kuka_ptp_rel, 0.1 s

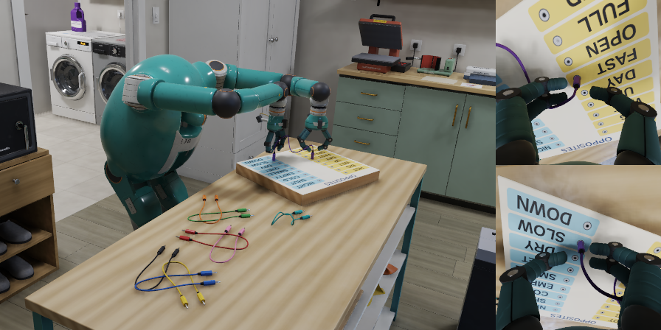R joints 116 22 -75 85 91 -90 -3, 447 105 82, 0 -1 -100, -1 100 -1, 29, tips 0 -24 129, 12 23 130, -12 22 130. L joints 93 60 -54 89 84 -99 -90, 564 221 80, -1 1 -100, 75 66 0, 29, tips 0 24 130, 12 -22 131, -12 -22 130. Torso joints 393. Base. Camera 1221 -1534 705, -44 82 -35, 87 49 6

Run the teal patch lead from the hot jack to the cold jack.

R: PTP_REL {A1 0.44, A2 1.37, A3 0.75, A4 2.21, A5 0.65, A6 -0.66, A7 3.74}
R: GRIP(24.5)
L: PTP_REL {A1 0.21, A2 0.75, A3 0.47, A4 0.82, A5 0.61, A6 -0.65, A7 0.47}
L: GRIP(29.0)
